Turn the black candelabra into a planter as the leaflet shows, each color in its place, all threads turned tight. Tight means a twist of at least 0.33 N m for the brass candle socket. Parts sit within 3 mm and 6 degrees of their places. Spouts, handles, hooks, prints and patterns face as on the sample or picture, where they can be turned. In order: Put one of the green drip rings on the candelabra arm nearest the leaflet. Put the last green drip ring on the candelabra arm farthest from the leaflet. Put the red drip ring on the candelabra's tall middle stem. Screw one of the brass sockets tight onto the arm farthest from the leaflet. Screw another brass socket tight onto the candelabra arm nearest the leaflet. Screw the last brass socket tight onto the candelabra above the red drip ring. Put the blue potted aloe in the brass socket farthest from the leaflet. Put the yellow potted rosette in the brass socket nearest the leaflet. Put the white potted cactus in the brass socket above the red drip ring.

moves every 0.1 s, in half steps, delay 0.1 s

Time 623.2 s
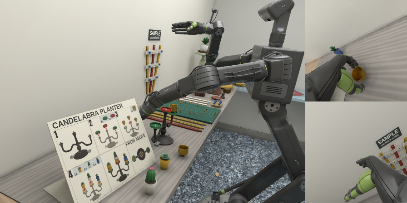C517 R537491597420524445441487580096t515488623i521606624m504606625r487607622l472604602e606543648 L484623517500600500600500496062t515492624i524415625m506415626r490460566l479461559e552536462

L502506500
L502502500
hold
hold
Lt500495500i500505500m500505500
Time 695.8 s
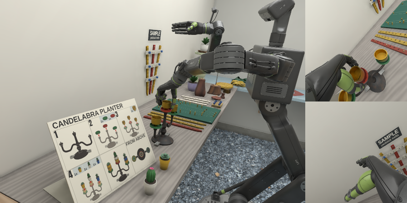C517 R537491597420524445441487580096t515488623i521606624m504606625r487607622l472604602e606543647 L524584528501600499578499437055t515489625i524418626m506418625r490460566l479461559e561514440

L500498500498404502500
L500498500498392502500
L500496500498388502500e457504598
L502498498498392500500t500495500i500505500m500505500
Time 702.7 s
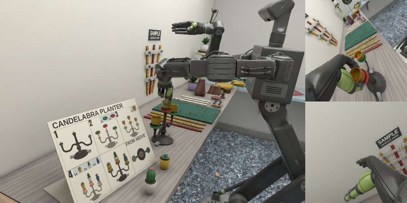C517 R537491597420524445441487580096t515488623i521606624m504606625r487607622l472604602e606543647 L524584529500600500471500404040t517485624i524429626m506429625r490460566l479461559e557523446

L504496499502582500500t498458485i497524492m500523491r500500497l501500497
L506496499500582500500t493459485r500500497e474504576
L506496497500572500500t488459485i498525492m501520492r500500497l500500498
L504498497500494500500t485459485r500500497l500500498
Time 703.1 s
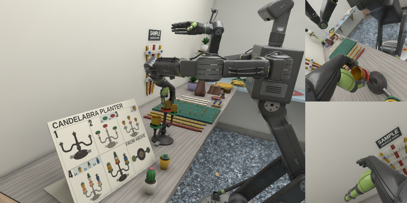C517 R537491598420524445441487580096t515488623i521606624m504606625r487607622l472604602e606543647 L524584529500600500423500436035t529481624i522430625m503433625r490460562l479461556e551525459

Lt482459485l500500498
Lt482458484i499524492m500518492r500499497l500499498
L502498500500502500500
hold
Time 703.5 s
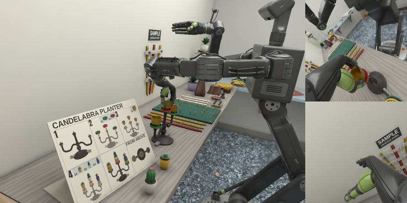C517 R538490597420524445441487580096t515488623i521606624m504606625r487607622l472604602e606543648 L524584529500600500426500433036t524482624i522430625m505431625r490460559l479460553e552525458

Lt490462487i498520493m501518492l500499499
Lt494484497i499509498m501508497l500500499
Lt500501500i500499500m500499500r500500501l500500501
Lt500503500i500497500m500497500l500501501
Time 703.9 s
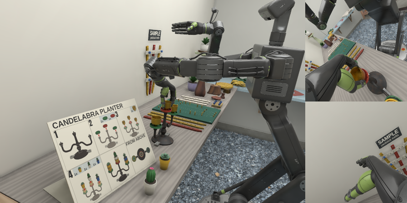C517 R537491597420524445441487580096t515488623i521606624m504606625r487607622l472604602e606543647 L524584529500600500426500433037t524483624i523430626m505431625r490459557l478459552e552525458

Lt499504500i500495500m500495500
Lt494510500i500487500m500486500r500500502l501501502
Lt492508500i500489500m501488500l501501504
Lt493503500i500493500r499499504
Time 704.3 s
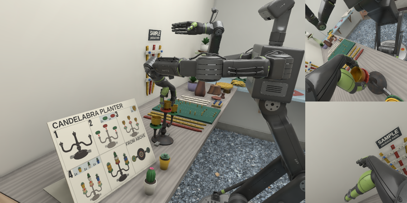C517 R537491597420524445441487580096t515488623i521606624m504606625r487607622l472604602e606543648 L524584529500600500425500434054t522490624i523420626m505421626r490459559l479460554e552525459

Lt495498500m501498500r499500504l500500503
Li501501500l500500503
Lr500500502l500500502
Lt499499500r500500502l500500502
hold
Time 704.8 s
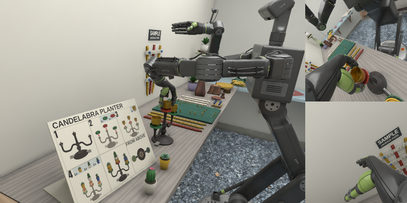C517 R537491597420524445441487580096t515488623i521606624m504606625r487607622l472604602e606543648 L524584529500600500425500434058t515490624i524417626m506417626r490459564l478461559e552525459

L502496500t500502500i500497500m500498500
L502482500t500502500r500501501
L502462498
L501448484498484498500
L501444463495466495500
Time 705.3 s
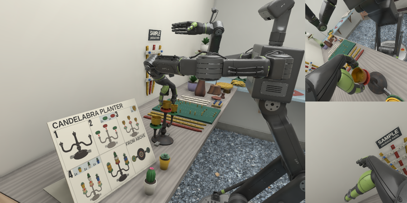C517 R537491597420524445441487580096t515488623i521606624m504606625r487607622l472604602e606543648 L524580529500600500425500434061t515491624i524415626m506415626r490460566l478461560e552524458

L501450451495454493500e526472442
L499458449497448493500e529472440
L499464451496446491500e530482443
R502498500 L499466453496446491500
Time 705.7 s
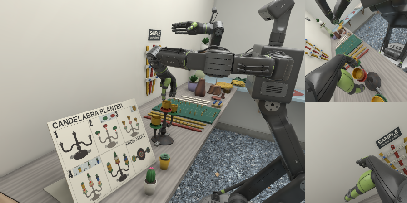C517 R537491597420524445441487580096t515488623i521606624m504606625r487607622l472604602e606543648 L523570520505600497449500414061t515492624i524414626m506415626r490460566l478461560e557518446

L498470456496446491500
L498472456496446491500
L500472455498448490500
L500472457500448490500
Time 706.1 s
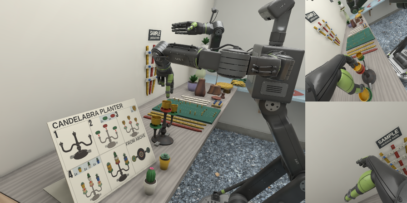C517 R537491597420524445441487580096t515488623i521606624m504606625r487607622l472604602e606543647 L523564510513599499487500401061t515492624i524414626m506415626r490460566l478461560e565516434

L498472458502446489500
L500472457502446489500e545488459
L500472457502446489500
L500472457502446489500
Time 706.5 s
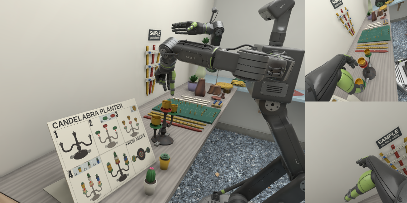C517 R537491597420524445441487580096t515488623i521606624m504606625r487607622l472604602e606543647 L522558500520598506527501404061t515492624i524414626m506415626r490460566l478461560e575515424

L500472455504446491500
L501472453504446491500
L501470453506446491500
L501470451507446493500
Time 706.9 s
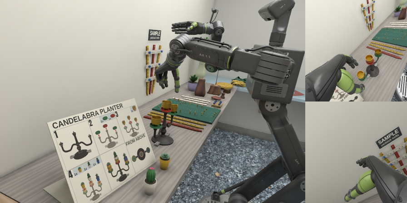C517 R537491597420524445441487580096t515488623i521606624m504606625r487607622l472604602e606543647 L521552491522596518563500422061t515492624i524414626m506415626r490460566l478461560e585515416

L503468449507448495500
L503468449507450495500
L502472457505460495500
L502478467504472497500
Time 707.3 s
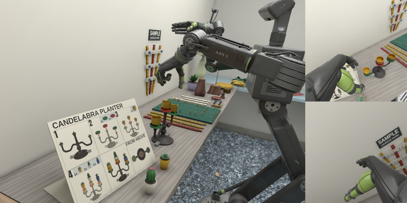C517 R537491597420524445441487580096t515488623i521606624m504606625r487607622l472604602e606543647 L521546480516594531588501452061t515492624i524414626m506415626r490460566l478461560e596518410

L501484482502484500500
hold
L502498502
hold
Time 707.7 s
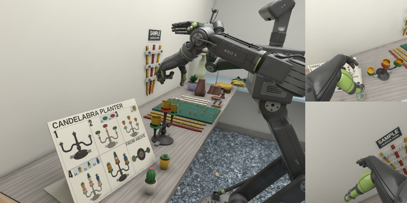C517 R537491597420524445441487580096t515488623i521606624m504606625r487607622l472604602e606543647 L520543475513593535594501465061t515492624i524414626m506415626r490460566l478461560e600519409

hold
L504498501
hold
L505496503
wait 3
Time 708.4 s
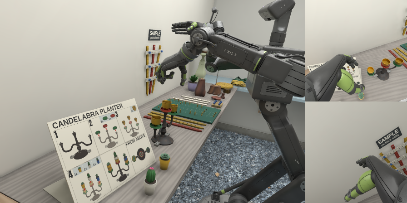C517 R537491597420524445441487580096t515488623i521606624m504606625r487607622l472604602e606543647 L521543475513593535594500465061t515492624i524414626m506415626r490460566l478461560e600519409

B500501500
B501505500
B503511500
B505517500
B506524499
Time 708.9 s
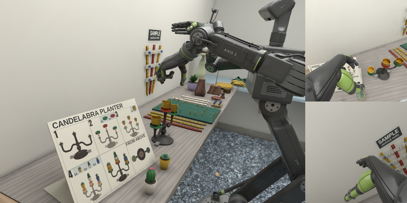C517 R537491596420524445441487580096t515488623i521606624m504606625r487607622l472604602e605543645 L520542474513593535593501465061t515492624i524414626m506415626r490460566l478461560e599519407

B508530499
B509536500
B510541500
B511545499
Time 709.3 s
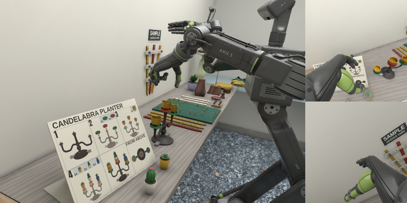C517 R530491585420524445441487580096t515488623i521606624m504606625r487607622l472604602e599543635 L513543463513593535593500464061t515492624i524414626m506415626r490460566l478461560e592519396

B513549499
B514554500
B515557499
B515559499
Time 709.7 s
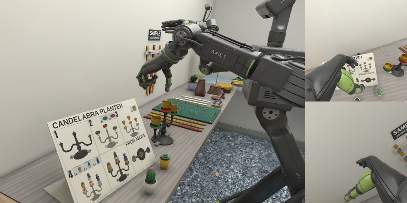C517 R520491566420524445441487580096t515488623i521606624m504606625r487607622l472604602e588543616 L503543444513593535593501464061t515492624i524414626m506415626r490460566l478461560e581519377

B515561499
B516563500
B517564499
B516564499
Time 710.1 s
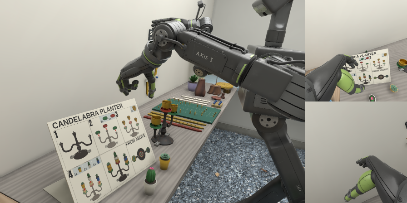C517 R506491542420524445441487580096t515488623i521606624m504606625r487607622l472604602e575543592 L489543421513593535593500464061t515492624i524414626m506415626r490460566l478461560e567519354

B516563499
B516562499
B515560499
B514557499
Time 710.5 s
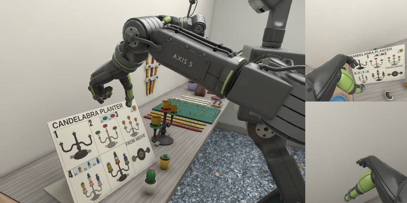C517 R492491518420524445441487580096t515488623i521606624m504606625r487607622l472604602e561543568 L475543396513593535593500464061t515492624i524414626m506415626r490460566l478461560e553519330

B514554500
B513550500
B512546500
B510541499
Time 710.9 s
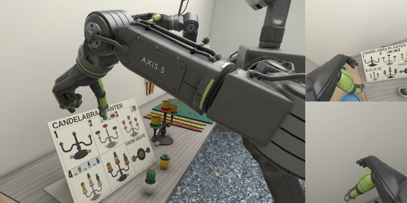C517 R480491497420524445442487580096t515488623i521606624m504606625r487607622l472604602e549543547 L462543375513593535593500464061t515492624i524414626m506415626r490460566l478461560e541519309

B509536499
B508530499
B506524500
B504518500
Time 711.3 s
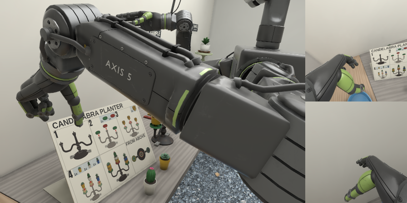C517 R472491483420524446442487580096t515488623i521606624m504606625r487607622l472604602e542543533 L454543362513593535593501463061t515492624i524414626m506415626r490460566l478461560e532519295

B503512500
hold
hold
hold
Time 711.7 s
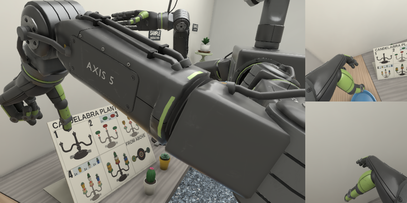C517 R469491478420524446442487580096t515488623i521606624m504606625r487607622l472604602e539544528 L451543357513593535593501463061t515492624i524414626m506415626r490460566l478461560e529519290

hold
hold
hold
hold
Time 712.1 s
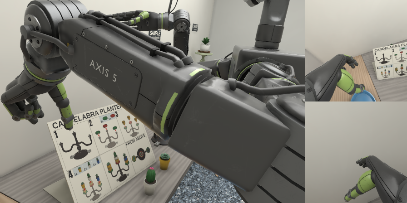C517 R469491479420524446442487580096t515488623i521606624m504606625r487607622l472604602e539543528 L451543357513593535593501463061t515492624i524414626m506415626r490460566l478461560e529519290

hold
hold
hold
E486498
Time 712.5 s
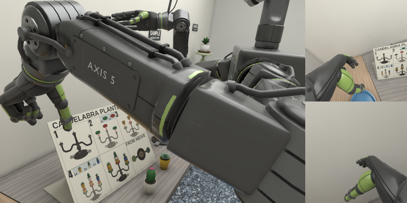C517 R469491478420524446442487580096t515488623i521606624m504606625r487607622l472604602e539543528 L451543357513593535593500463061t515492624i524414626m506415626r490460566l478461560e529519290

E459496
E426493
E401491
E395490
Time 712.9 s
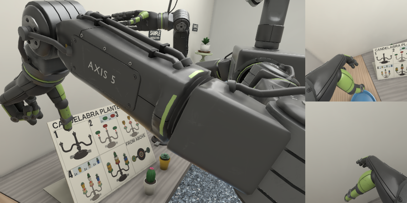C517 R469491478420524446442487580096t515488623i521606624m504606625r487607622l472604602e539543528 L451543357513593535593500463061t515492624i524414626m506415626r490460566l478461560e529519290

E411491
E443494
hold
hold
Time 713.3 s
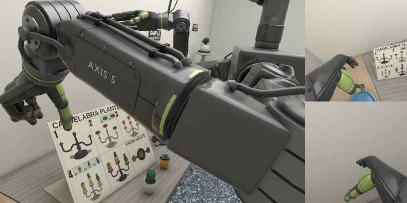C517 R469491479420524446442487580096t515488623i521606624m504606625r487607622l472604602e539543528 L451543357513593535593500463061t515492624i524414626m506415626r490460566l478461560e529519290

hold
hold
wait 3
Rr500499500
Ri501500500m501500500r500480501l501492504
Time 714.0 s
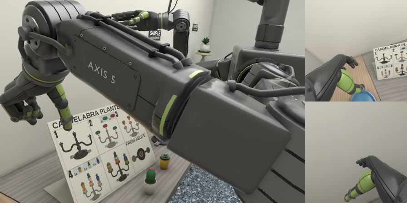C517 R469491478420524446442487580096t515488623i521606624m504606625r487607622l472604602e539543528 L451543357513593535593500463061t515492624i524414626m506415626r490460566l478461560e529519290

Ri502500500m502500500r501448487l503463506
Rr502437457l507439486
Ri502500500r502457447l506445457
Rr502485460l505472453
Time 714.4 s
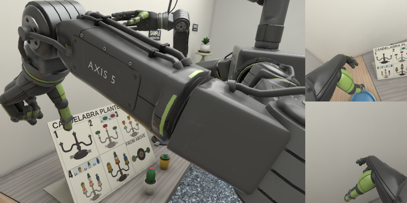C517 R469491478420524446442487580096t515488623i523605624m506606625r489545596l475553601e539543528 L451543357513593535593500463061t515492624i524414626m506415626r490460566l478461560e529519290

Rr501498486l501496471
Rr500500498l500501491
Rr500500498l500501497
R497506500504498496500r500500498l500500498
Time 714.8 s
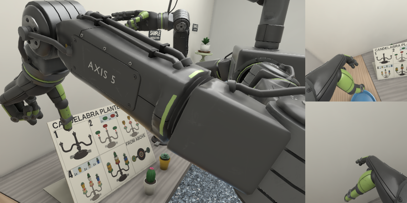C517 R469491478420524446442487580096t515488623i524605624m506606625r490540570l479539561e539543528 L451543357513593535593500463061t515492624i524414626m506415626r490460566l478461560e529519290

R480528497514494489500r500500498
R460558496524486479500r500500498e514494512
R445594500536480468500e524488522
R439622514540474461500e531482529
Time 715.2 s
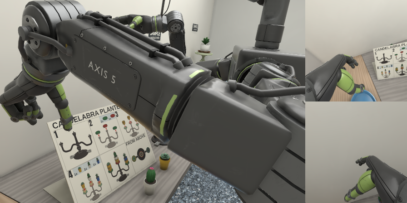C517 R463500477427540444435484574096t515488623i524605624m506606625r490540567l479539559e540543529 L451543357513593535593501463061t515492624i524414626m506415626r490460566l478461560e529519290

R440646533540470458500e535482530
R449660554538470458500e540486531
R465662576532472461500e542484529
R480654594523478467500e539482526
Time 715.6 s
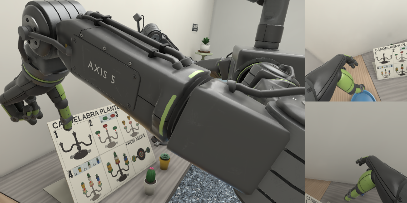C517 R452533485457574448416489553096t515488623i524605624m506606625r490540566l479539559e547540535 L451543357513593535593501463061t515492624i524414626m506415626r490460566l478461560e529519290

R492636602516484473500e541486525
R504610599513490482500e532488519
R508582584510496487500e528490515
R510550557506498492500e515496507
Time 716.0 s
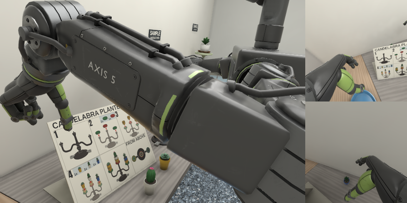C517 R451561506477585453410499543096t515488623i524605624m506606625r490540566l479539559e555537540 L451543357513593535593500463061t515492624i524414626m506415626r490460566l478461560e529519290

R507522527e506498503
hold
hold
hold
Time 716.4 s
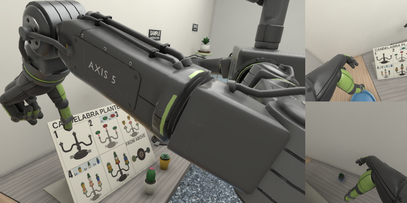C517 R452566511479586454410501543096t515488623i524605624m506606625r490540566l479539559e558536542 L451543357513593535593500463061t515492624i524414626m506415626r490460566l478461560e529520290

hold
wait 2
R504494502
hold
hold
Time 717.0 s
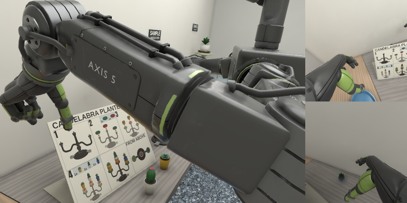C517 R452565511479587455410500543096t515488623i524605624m506606625r490540566l479539559e558536542 L451543357513593535593500463061t515492624i524414626m506415626r490460566l478461560e529519290

hold
R496516496t500506501i500491501m500493500
R486536491t500512501i500485501m500488500
R479554487499500501500t500513501i500486501m500488500
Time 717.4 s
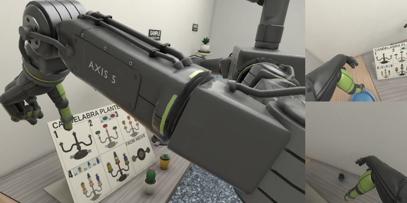C517 R451568511479587455410500543095t515491624i524600625m506603625r490540566l479539559e557536541 L451543357513593535593501463061t515492624i524414626m506415626r490460566l478461560e529519290

R475564485t500513500i500489500m500488500
R475568483499500501500t500505500i500496500m500494500
R475568483t500506500i500497500m500495500
R473568484499500501500t500503500i500501500m501500500
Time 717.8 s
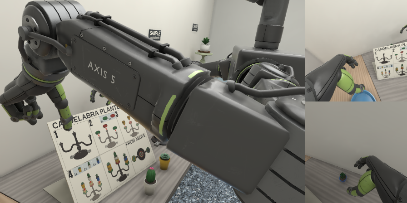C517 R445581508479586454410500543069t515504624i524587626m506590625r490540566l479539559e553542538 L451543357513593535593500463061t515492624i524414626m506415626r490460566l478461560e529519290

R473566484t500510500i500497500m500496500r500500498l500500499
R473566484499500501500t500502500i500499500m500497500r500500499l501500500e472526471
R473564484t500509500i500495500m500495500r500500499l500500499e471522470
R478554488500500503500t500497500i500500499m500499500r500500501l500500501
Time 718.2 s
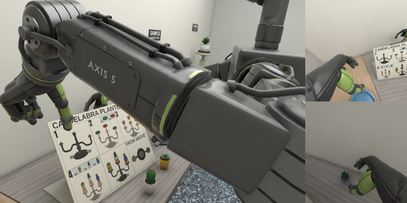C517 R439596504478585453409501542060t515511624i524586626m506586625r490540565l479539559e547549532 L451543357513593535593501463061t515492624i524414626m506415626r490460566l478461560e529519290

R486540491i500501500
R494520497
hold
R501498501
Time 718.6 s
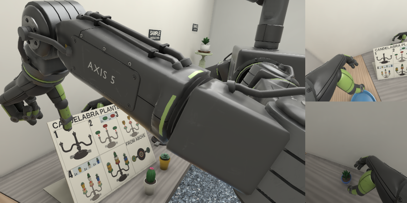C517 R435604502478585453409500542062t515509624i524586626m506586625r490540566l479539560e543553527 L451543357513593535593500463061t515492624i524414626m506415626r490460566l478461560e530519290

hold
hold
R497510497
R490526490
R486542480497500500500
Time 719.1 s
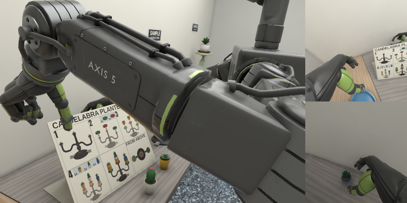C517 R434606502477585453409500543062t515508624i524586626m506586625r490540566l478539560e543553527 L451543357513593535593501463061t515492624i524414626m506415626r490460566l478461560e530519290

R483552477
R485552476
R488544476
R493532481
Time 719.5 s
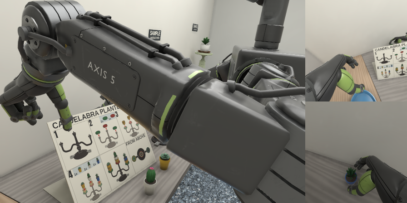C517 R431617497478585452409500542062t515508624i524586626m506586625r490540566l478539560e538558519 L451543357513593535593500463061t515492624i524414626m506415626r490460566l478461560e530519290

R497522489
R500510494
hold
hold
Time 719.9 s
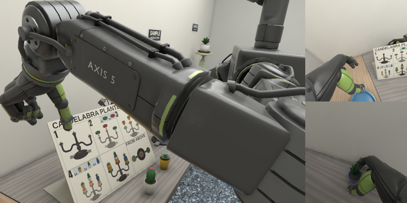C517 R429621494477585452410500543062t515508624i524586626m506586625r490540566l478539560e536561515 L451543357513593535593500463061t515492624i524414626m506415626r490460566l478461560e530519290

Rt500505500i500496500m500495500
hold
Rt500505500i500496500m500495500
Rt500504500i500495500m500495500
Rt500504500i500495500m500495500
